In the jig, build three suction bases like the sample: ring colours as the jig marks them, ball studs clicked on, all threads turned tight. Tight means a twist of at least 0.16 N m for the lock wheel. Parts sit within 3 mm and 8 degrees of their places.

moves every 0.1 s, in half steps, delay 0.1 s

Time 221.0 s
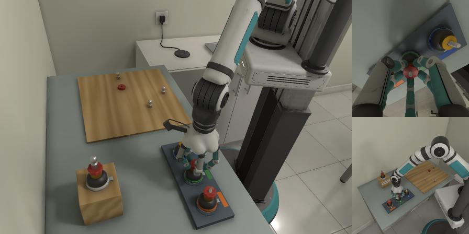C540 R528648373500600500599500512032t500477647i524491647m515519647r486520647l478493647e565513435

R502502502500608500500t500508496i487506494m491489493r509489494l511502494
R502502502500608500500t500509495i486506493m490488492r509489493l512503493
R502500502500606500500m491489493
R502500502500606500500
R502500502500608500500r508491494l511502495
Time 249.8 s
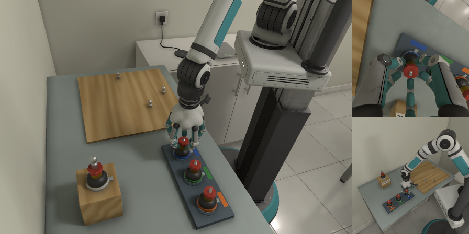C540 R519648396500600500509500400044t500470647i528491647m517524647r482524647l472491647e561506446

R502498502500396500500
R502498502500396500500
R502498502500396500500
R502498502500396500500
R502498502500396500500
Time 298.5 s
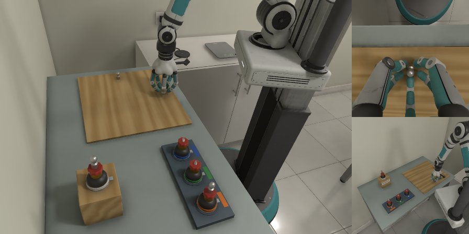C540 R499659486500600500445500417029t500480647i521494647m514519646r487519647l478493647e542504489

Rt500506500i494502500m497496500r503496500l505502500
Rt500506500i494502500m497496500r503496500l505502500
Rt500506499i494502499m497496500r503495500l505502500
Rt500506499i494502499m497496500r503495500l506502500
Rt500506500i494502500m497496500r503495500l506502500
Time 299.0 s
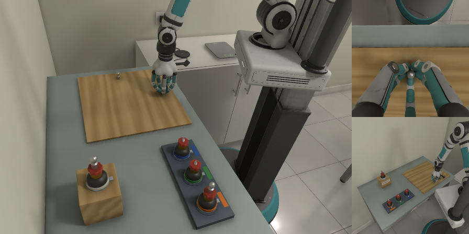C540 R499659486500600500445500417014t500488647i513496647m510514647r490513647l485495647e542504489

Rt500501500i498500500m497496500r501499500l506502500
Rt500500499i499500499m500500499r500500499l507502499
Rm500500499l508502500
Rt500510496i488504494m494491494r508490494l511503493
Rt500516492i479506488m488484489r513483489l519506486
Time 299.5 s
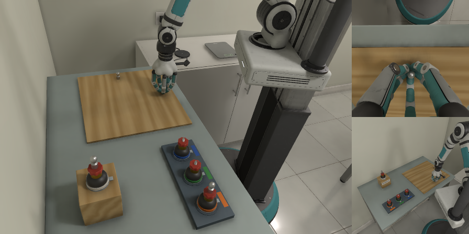C540 R499659486500600500445500417013t500489647i513496648m510513647r491512647l489497650e542504489

Rt500520489i473508482m484479484r516479484l524508480
Rt500514492i481506488m489484489r511484489l519505487
Rt500504498i494502497m497495497r504495497l506501498
R502498502t500498500i502500500m501501500r500501500l499499501
R502496502t500498500i502500500m501501500r500501500l499499501
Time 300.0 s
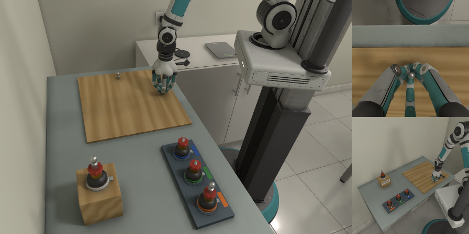C540 R499659486500600500445500417010t500491647i511497648m509512647r491511647l489498648e542504489

Rt500498500i502500500m501501500r499501500
Ri502500500m501501500r499501499l499499500
Rt500497500i504499500m502503500r498503499l497499500
Rt500493499i507498499m504506499r496506499l494497499
R502496502t500490499i508497499m506508499r495508499l491496498
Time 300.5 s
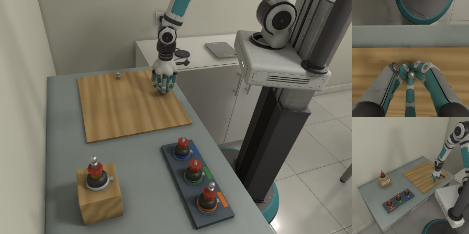C540 R499659486500600500445500417018t500486647i515496647m511515647r489514647l486496648e542504489

R502480500t500489500i509496500m506509500r494509500l489496499
R502466500t500489500i510496500m507509500r494509500l489496499
R502462502t500491500l491497500
R504468502t500495500m502503500r498503500l495498500
R502476502
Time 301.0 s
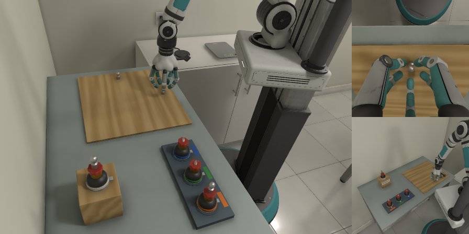C540 R499652486500600500445500417045t500472647i527492647m519526646r482525646l473491647e548500489

R502486502m499499500r501499500
R502492502m498498500
hold
R502498502
hold
R500502502t500502500i498500500l502501500
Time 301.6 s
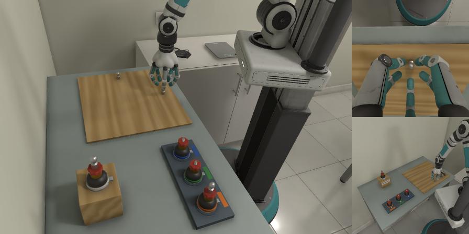C540 R499650486500600500445500417043t500471647i528491647m517524646r483524646l473491647e549499489

R500516500t500506500i495501500m498496501r502497501l505502500
R500532498
R502538498500498500500t500506500i495502500m497496500r502496500l506502500
R502534500t500506500i495502500m496495500r503495500l506502500
R502522500t500506500i495502500m496495500r503495500l506502500
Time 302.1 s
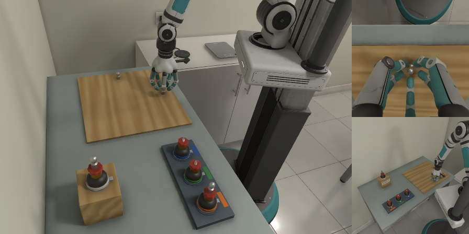C540 R499658485500600500445500416031t500479647i522493647m515520647r485520647l479493647e543503488

R500510502t500506500i495502500m496495500r503496500l506502500
R502504502t500506499i494502499m496495499r504495499l506502499
R502500502t500506499i494502499m496495499r504495499l506502499
Rt500506500i495502500m496495500l506502500
Ri496501500m497496500r503496500l505501500
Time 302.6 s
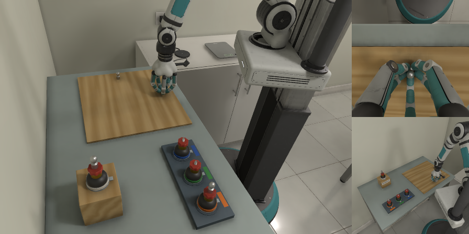C540 R499660485500600500445500416014t500488646i514495646m509513647r490514646l487496647e542504488

Ri496501500m497496500r503496500l505501500
Rt500499499i495502500m500500499l501500499
Ri495502500r500499500l500500499
Rt500506497i495501497m496494496r503496497l507502496
Rt500512495i487504491m490487492r508489492l516505491
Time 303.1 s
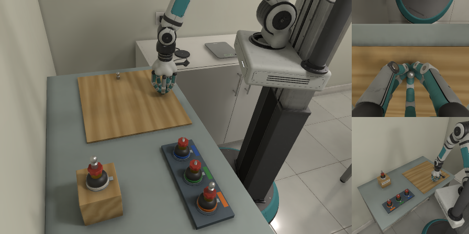C540 R499659485500600500445500416012t500488646i511496648m509512647r491511647l488496647e542504488

Rt500517491i480506485m486481486r513482486l524508485
Ri481506486m487482487r512484487l521507486
Ri482506487r512484487l521506486
R502496502i482506487m487482486r512483487l521506486
R502480502t500515491l522506485
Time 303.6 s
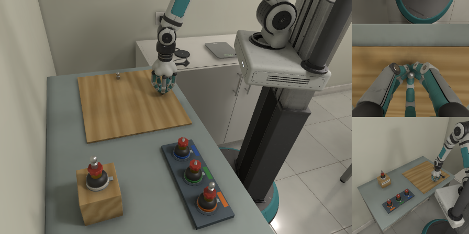C540 R499659485500600500445500416008t500490646i510497646m508510646r492510646l490497647e542504488

R502460500i481506487m486481486
R506448486t500516490m486481485r513483486l523506484
R512446468r513482486
R519456438i481507486m485481484
R525470410
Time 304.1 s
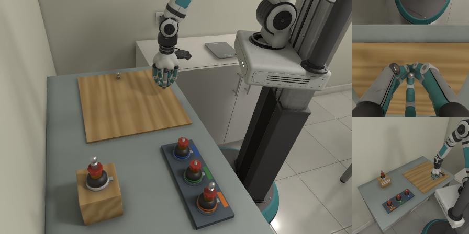C540 R501648478500600500445500416007t500490646i510497646m507510647r492510646l490497647e552497485

R529480396
R531482394
R531482392
R531482392
R531482392
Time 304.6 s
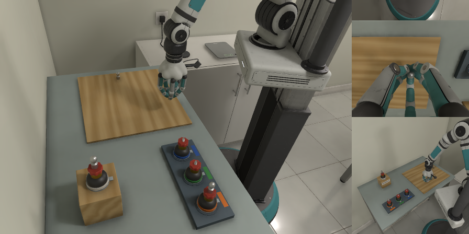C540 R508643449500600501445501416007t500490646i510497646m507510647r492510646l490497647e559495473

R529482392t500517489i482507487l524506483
R529482392
R529482392
R531482392
R531482394
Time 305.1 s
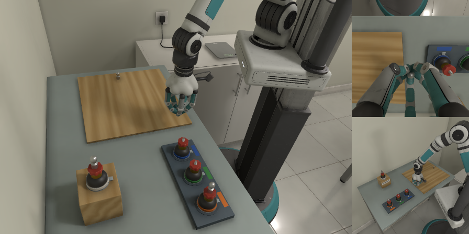C540 R516638419500600501445501416007t500490646i510497646m507510647r492510646l490497647e564496461

R529482394
R529482392
R531484392i483507488m485480483
R531484394
R529486398
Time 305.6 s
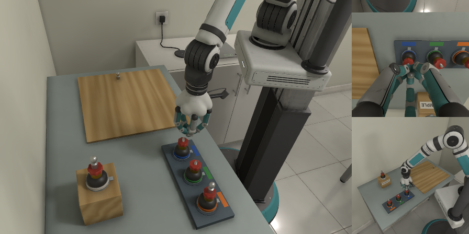C540 R524634390500600501445501416007t500490646i510497646m507510646r492510646l490497647e568501449

R527492408
R519508432
R512520458
R506522480
R504514494
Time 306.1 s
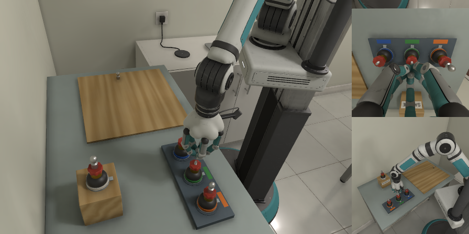C540 R528637373500600501445501416007t500490646i510497646m507510646r492510646l490497647e568508440

R502508502
R500500504498500500500i484507489r513483486
hold
R502498502
hold
